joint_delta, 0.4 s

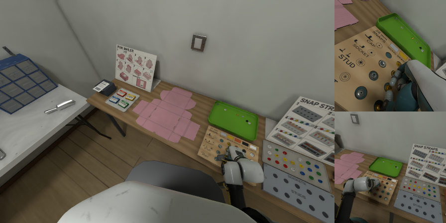R joints -26 12 125 -1 -63 20, 306 -286 821, 0 1 -100, 98 -19 0, 4, tips 18 33 107, 18 59 108, 6 44 67, -10 41 60, -21 40 54. Torso joints 404. Base. Camera 66 11 1498, 58 12 -80, 20 -98 0

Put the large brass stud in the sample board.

R504502493502503500499t500500500i500501500m500500500r500500499l500500500 B500500500
